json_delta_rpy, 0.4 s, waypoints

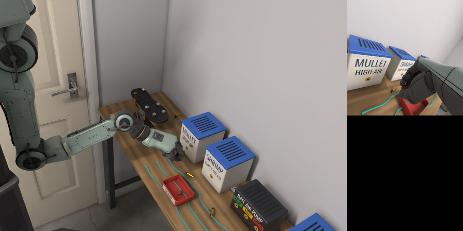R 455 -321 112, 30 -23 -93, 28 -91 32, 9, tips 19 44 148, 30 70 149, 8 73 149, -13 52 67. Base. Camera -297 -788 1014, 66 43 -62, 60 -79 9

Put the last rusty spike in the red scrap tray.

{"arm": {"position": {"x": -44.7, "y": -82.3, "z": -27.6}, "rotation": {"roll": 5.0, "pitch": -2.7, "yaw": -27.5}, "grip": 0.00, "thumb": {"thumb_x": 0.3, "thumb_y": 14.2, "thumb_z": -4.9}, "index": {"index_x": -0.5, "index_y": -6.4, "index_z": -1.8}, "middle": {"middle_x": -0.3, "middle_y": -8.9, "middle_z": -3.9}, "ring": {"ring_x": 0.0, "ring_y": 0.1, "ring_z": 0.0}}}
